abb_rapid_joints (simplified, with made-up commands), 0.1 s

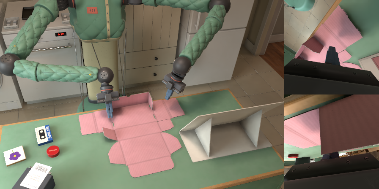R joints 70 32 -86 110 32 -80 80, 806 -17 41, 64 2 -77, -3 100 0, 2. L joints 100 55 -112 103 104 -65 -12, 773 295 93, -2 -26 -97, 80 57 -17, 0. Torso joints 718. Base. Camera 1851 -87 1092, -74 17 -66, 20 98 3
T_ROB_R: MoveAbsJ [69.7,32.5,-86.0,110.3,31.7,-80.3,79.6], v10, fine, tool0;
T_ROB_R: g_MoveTo 2.3;
T_ROB_L: MoveAbsJ [99.7,55.3,-112.2,102.8,103.9,-64.9,-11.6], v10, fine, tool0;
T_ROB_L: g_MoveTo 0.0;
Set_torso [718.1];
Set_base [0.0,0.0,0.0];

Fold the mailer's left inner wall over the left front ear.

T_ROB_R: MoveAbsJ [68.9,33.2,-85.4,110.3,31.5,-78.7,80.5], v40, fine, tool0;
T_ROB_R: g_MoveTo 0.2;
T_ROB_L: MoveAbsJ [96.9,61.7,-109.6,100.6,113.1,-61.1,-3.2], v300, fine, tool0;
Set_torso [720.7];
